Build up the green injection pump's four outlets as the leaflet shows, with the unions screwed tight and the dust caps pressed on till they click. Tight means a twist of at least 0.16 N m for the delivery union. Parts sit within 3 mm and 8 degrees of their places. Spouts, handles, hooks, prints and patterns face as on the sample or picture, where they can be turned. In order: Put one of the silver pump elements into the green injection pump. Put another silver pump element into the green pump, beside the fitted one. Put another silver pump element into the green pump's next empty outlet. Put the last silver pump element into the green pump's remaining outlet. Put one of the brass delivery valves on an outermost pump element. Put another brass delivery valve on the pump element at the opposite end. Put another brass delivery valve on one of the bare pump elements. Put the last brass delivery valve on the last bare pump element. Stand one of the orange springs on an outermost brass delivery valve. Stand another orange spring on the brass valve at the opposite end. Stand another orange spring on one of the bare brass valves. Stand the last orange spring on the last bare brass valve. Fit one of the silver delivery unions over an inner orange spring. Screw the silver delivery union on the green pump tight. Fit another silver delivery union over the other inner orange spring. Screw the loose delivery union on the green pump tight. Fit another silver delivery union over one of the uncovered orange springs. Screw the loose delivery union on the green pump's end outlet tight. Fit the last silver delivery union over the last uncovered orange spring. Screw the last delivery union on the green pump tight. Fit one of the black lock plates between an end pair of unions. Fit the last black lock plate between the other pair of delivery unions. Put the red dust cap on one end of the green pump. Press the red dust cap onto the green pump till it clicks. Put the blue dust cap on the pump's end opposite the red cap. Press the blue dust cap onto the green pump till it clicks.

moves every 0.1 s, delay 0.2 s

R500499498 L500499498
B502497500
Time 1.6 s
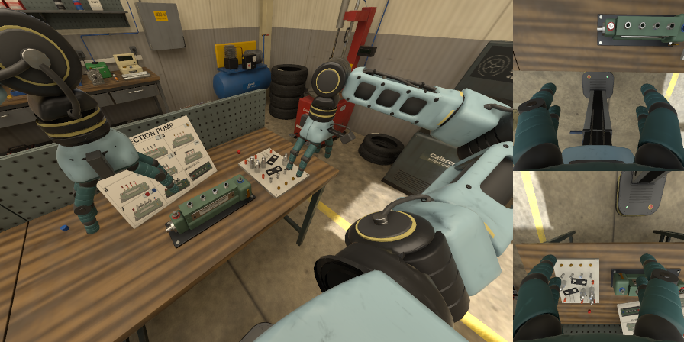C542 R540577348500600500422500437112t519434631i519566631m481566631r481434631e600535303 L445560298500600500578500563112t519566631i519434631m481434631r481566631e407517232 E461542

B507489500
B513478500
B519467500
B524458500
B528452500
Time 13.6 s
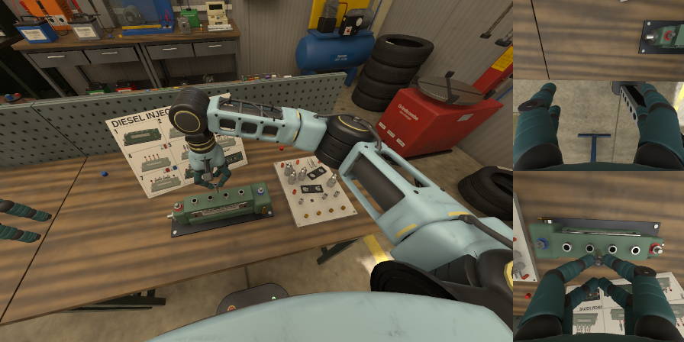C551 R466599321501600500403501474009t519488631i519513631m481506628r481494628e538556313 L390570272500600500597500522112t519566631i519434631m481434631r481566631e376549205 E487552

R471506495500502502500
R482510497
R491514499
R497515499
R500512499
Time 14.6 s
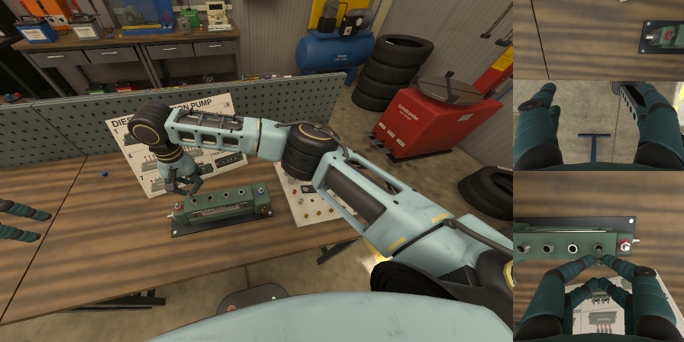C551 R451604319500600500403500478009t519488631i519513631m481506628r481494628e527557308 L390570272500600500597500522112t519566631i519434631m481434631r481566631e376549206 E487552

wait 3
R502499499
hold
hold
R502504499
R501509499
R501511499
R501510499
R501508499
R501508499
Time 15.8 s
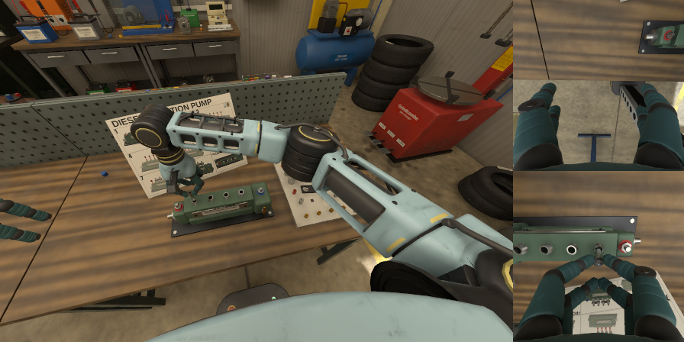C551 R451607319500600500402500478009t519488631i519513631m481506628r481494628e527559308 L390570272500600500597500522112t519566631i519434631m481434631r481566631e376549206 E487552

R501511499
R502514499
R502515499
R502514499
R502510499
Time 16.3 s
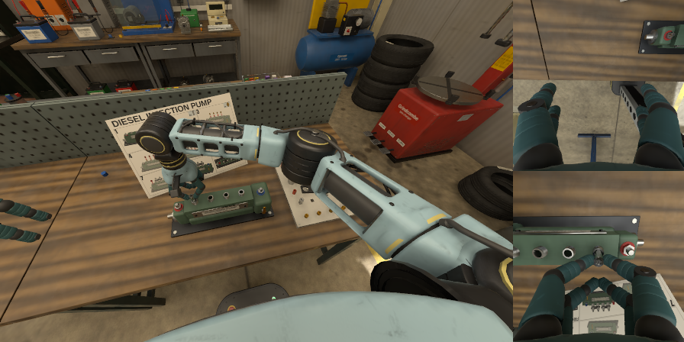C551 R451612319500600500402500478009t519488631i519513631m481506628r481494628e527561308 L390570272500600500597500522112t519566631i519434631m481434631r481566631e376549206 E487552

hold
hold
hold
hold
R501499499t500505498i500492497m500496498r500504498
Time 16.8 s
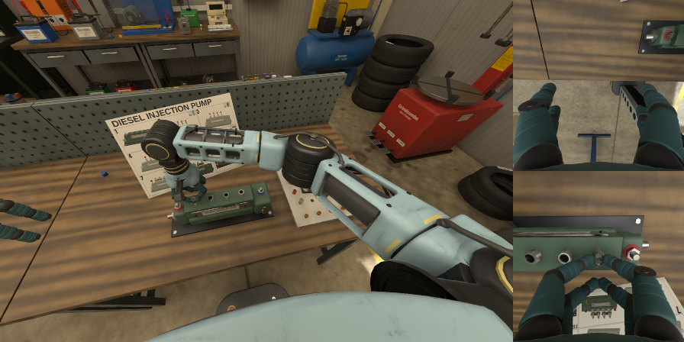C551 R451615319500600500403500478009t519488631i519513631m481506628r481494628e527563308 L390570272500600500597500522112t519566631i519434631m481434631r481566631e376549206 E487552

R501498499t500499500i500499500m500501500r500500501
Rt500498500i500502500m500502500r500498500
Rt500496500i500504500m500504500r500496500
Rt500493500i500507500m500508501r500491501
R502498499m500510502r500490502
R502490499t500496500i500504500m500509502r500491502
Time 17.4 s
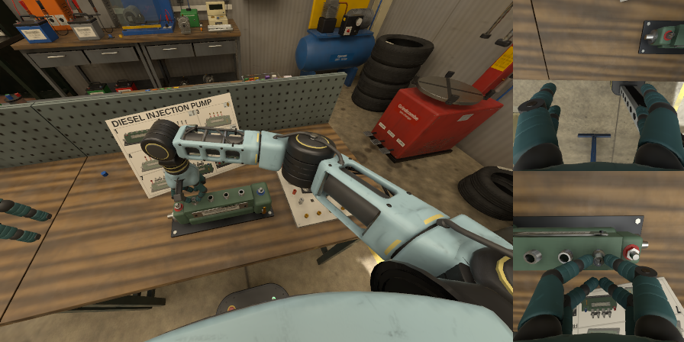C551 R451615319500600500402500478015t519485631i519516631m481509628r481491629e527562308 L390570272500600500597500522112t519566631i519434631m481434631r481566631e376549206 E487552

R504482499500501500500r500494501e501488503
R509477500500503500500m500504501r500496501e507488505
R518477501500505500500e515489509
R532483503500509500500e529498512
R546490505500512500500r500499500e542502515
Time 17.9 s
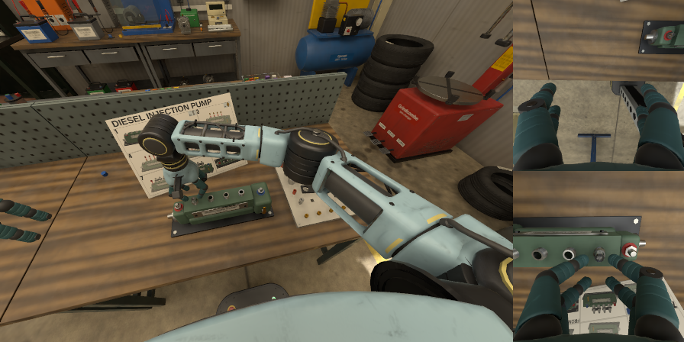C551 R452610319500600500402500480025t519479631i519521631m481519631r481481631e530559310 L390570272500600500597500522112t519566631i519434631m481434631r481566631e376549206 E487552

R559498507500516500500
R568503507500518500500
R572506507500519499500
R574508507499520499500
R574508507499520499500
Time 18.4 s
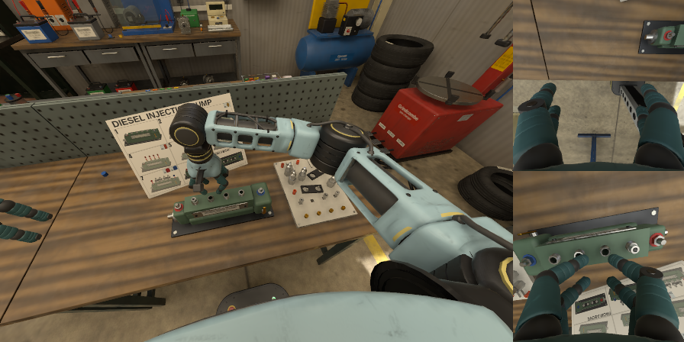C551 R473607321499600501400499499025t519479631i519521631m481520631r481480631e552562315 L390570272500600500597500522112t519566631i519434631m481434631r481566631e376549205 E487552

R574509507499520499500
R574509506499520499500e567501485
R574509506500521499500
R574509506500521499500
R574509506499521499500
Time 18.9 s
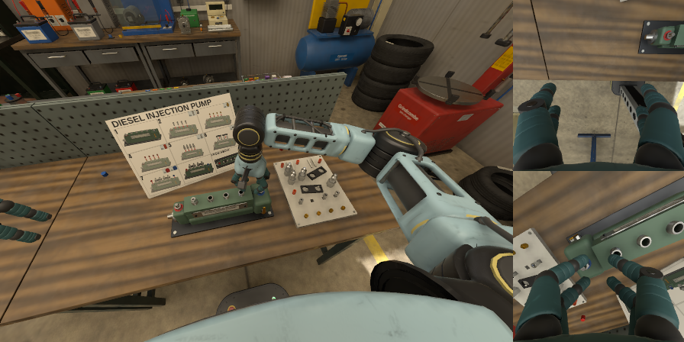C551 R502610325499600500404499527025t519479631i519521631m481520631r481480631e581564311 L390570272500600500597500522112t519566631i519434631m481434631r481566631e376549205 E487552

R573509506499520499500
R571511505499519499500
R563515504500517499500
R553521504500515499500
R539527503500511499500
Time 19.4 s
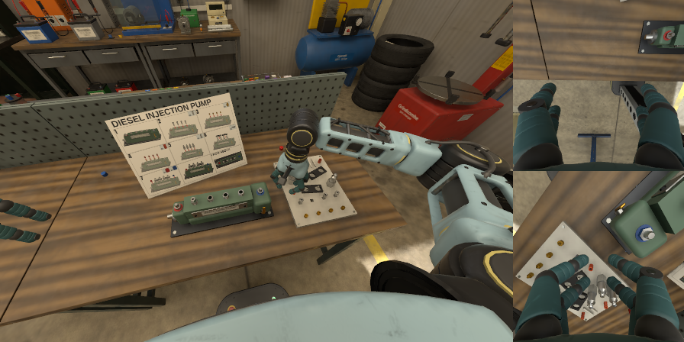C551 R532614328499600500416499553025t519479631i519521631m481520631r481480631e604562297 L390570272500600500597500522112t519566631i519434631m481434631r481566631e376549205 E487552

R526531502500507499500
R515530500
R507525499
R503515499500501500500
R501507499
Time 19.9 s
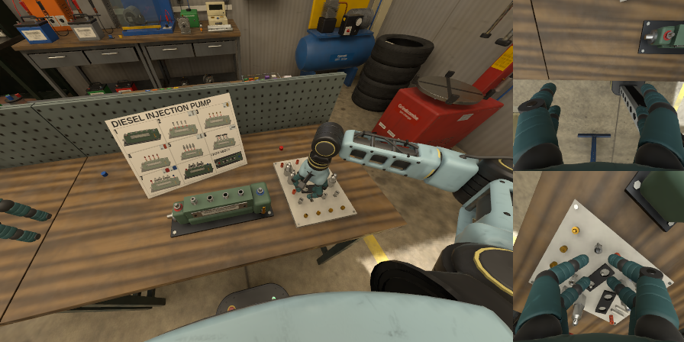C551 R545626329500600500423500564025t519479631i519521631m481520631r481480631e610563290 L390570272500600500597500522112t519566631i519434631m481434631r481566631e376549206 E487552

hold
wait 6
R500500499
R499500499
hold
hold
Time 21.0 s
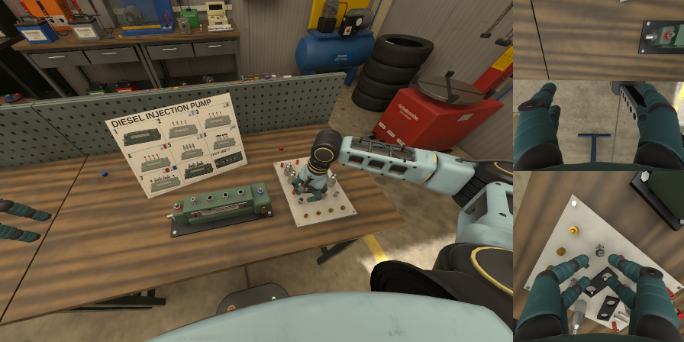C551 R545629329500600500423500564025t519479631i519521631m481520631r481480631e610564290 L390570272500600500597500522112t519566631i519434631m481434631r481566631e376549206 E487552

hold
R500507500
R499514500
R499518500
R499516500t500505500i500495500m500495500r500505500
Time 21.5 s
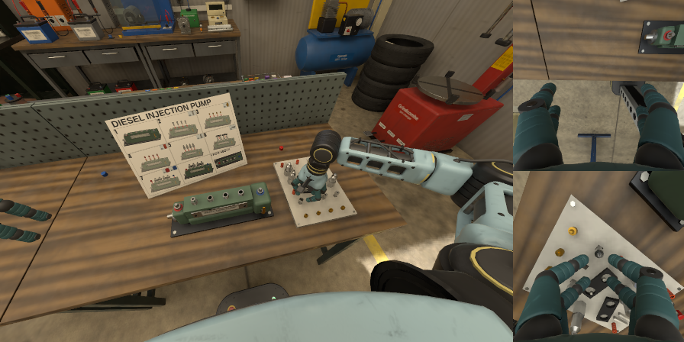C551 R545631329500600500423500564025t519479631i519521631m481520631r481480631e610564290 L390570272500600500597500522112t519566631i519434631m481434631r481566631e376549206 E487552

R500512500t500510500
R500507499t500504500i500495500
Rt500504500i500495500m500495500r500505500
Rt500503500i500495500m500495500r500505500
Rt500501500i500498500m500499500r500501500
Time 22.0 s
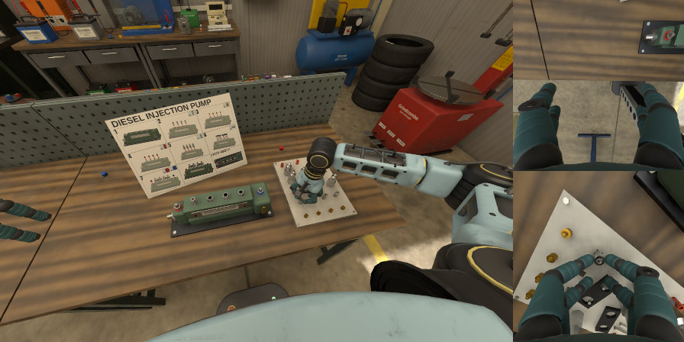C551 R544636329500600500423500564014t519486631i519516631m481515631r481485631e609566291 L390570272500600500597500522112t519566631i519434631m481434631r481566631e376549206 E487552

Rt500504498i500493497m500495497r500506497
Rt500507496i500488494m500490495r500510495
Rt500509496i500486494m500488495r500512495
hold
R501498499
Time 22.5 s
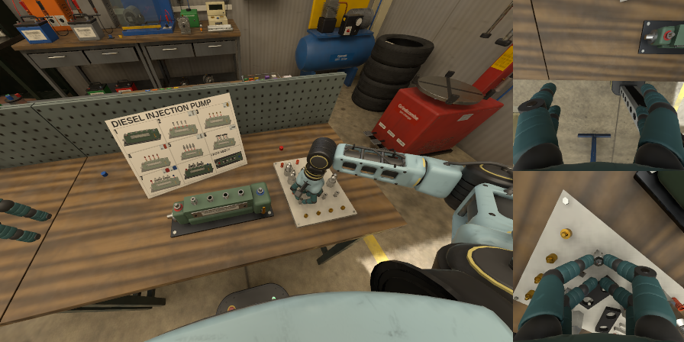C551 R544636329500600500423500564009t519488630i519513630m481506628r481494628e609566291 L390570272500600500597500522112t519566631i519434631m481434631r481566631e376549206 E487552

R501490499
R500480499e502491501
R496468499500499500500e501489503
R490459498500498500500e497489507
R479455497500497500500e490492514
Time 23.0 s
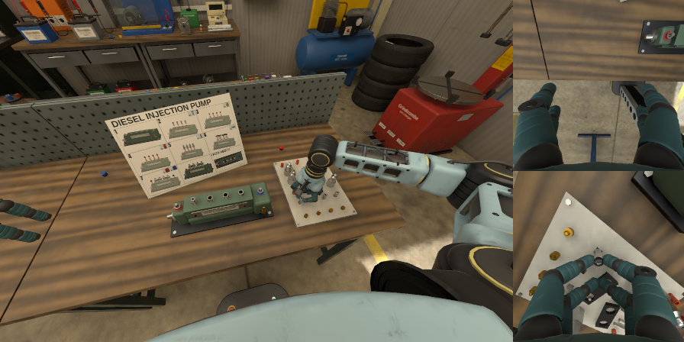C551 R544630329500600500423500564009t519488630i519513630m481506628r481494628e609564291 L390570272500600500597500522112t519566631i519434631m481434631r481566631e376549206 E487552

R468455497500496500500
R457460496500494500500
R449464495500492500500
R442470493500492500500
R439475493500491500500
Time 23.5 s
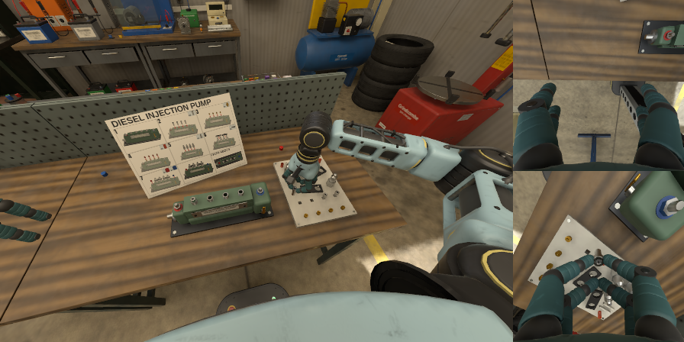C551 R530613328500600500419500559009t519488630i519513630m481506628r481494628e601562300 L390570272500600500597500522112t519566631i519434631m481434631r481566631e376549206 E487552

R436479492500491500500
R434482492500490501500e440496528
R433483492500490501500
R433484492500490501500
R435486492501491501500
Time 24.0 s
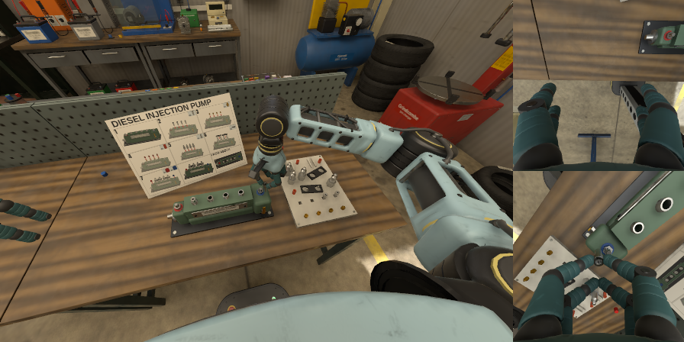C551 R504604326501600500412501547009t519488630i519513630m481506628r481494628e578562312 L390570272500600500597500522112t519566631i519434631m481434631r481566631e376549205 E487552

R437487493501491501500
R441490493501492501500
R445492494500492501500
R452496494500493501500
R459499495500494501500
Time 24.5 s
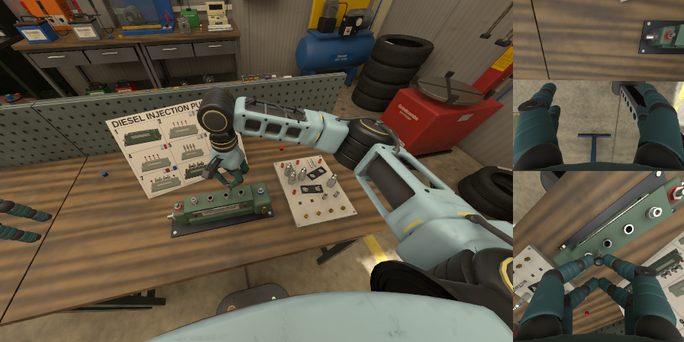C551 R478600323501600500407501536009t519488630i519513630m481506628r481494628e552559316 L390570272500600500597500522112t519566631i519434631m481434631r481566631e376549205 E487552

R471504496501495501500
R482509498
R492513499
R498515499
R500511499
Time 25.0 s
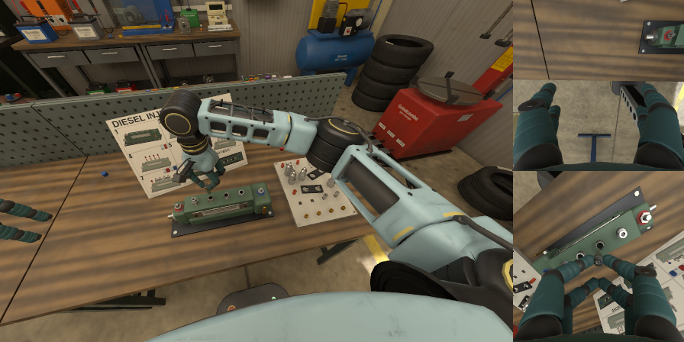C551 R465601322501600500405501530009t519488630i519513630m481506628r481494628e541559314 L390570272500600500597500522112t519566631i519434631m481434631r481566631e376549205 E487552

R501506499
hold
hold
hold
hold
hold
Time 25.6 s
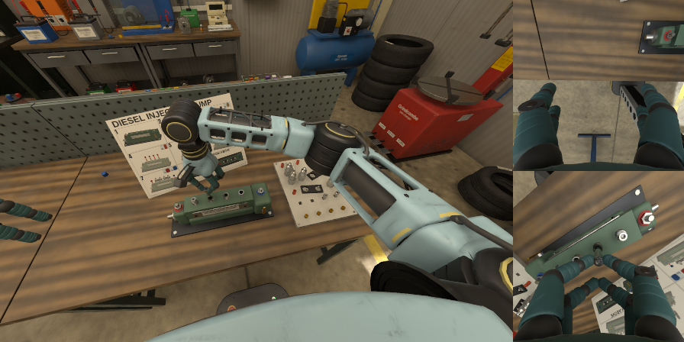C551 R465605321500600500405500530009t519488630i519513630m481506628r481494628e540560313 L390570272500600500597500522112t519566631i519434631m481434631r481566631e376549205 E487552

hold
hold
R502499500
hold
hold
R502500499
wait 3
R501504499
R501509498
R501511498
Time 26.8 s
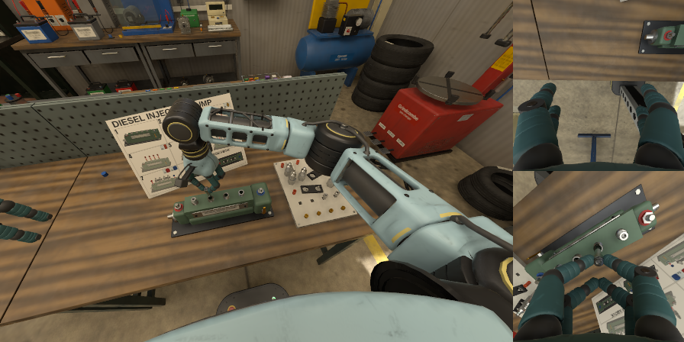C551 R465605322500600500405500530009t519488630i519513630m481506628r481494628e541560313 L390570272500600500597500522112t519566631i519434631m481434631r481566631e376549205 E487552

R501510498
R501508499
R501508499e500500500
R501511499
R502514499
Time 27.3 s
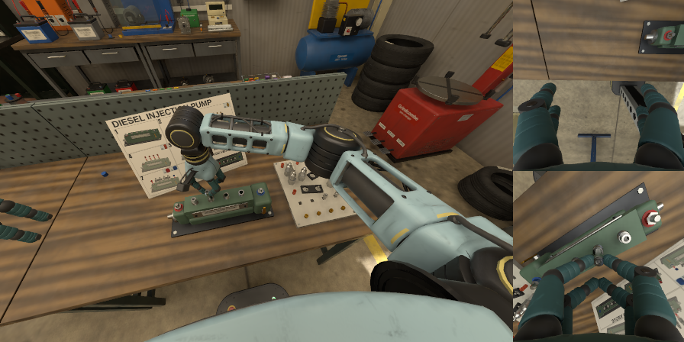C551 R465609321500600500405500530009t519488630i519513630m481506628r481494628e541562313 L390570272500600500597500522112t519566631i519434631m481434631r481566631e376549205 E487552

R502515499
R502514499
R502510499
hold
hold
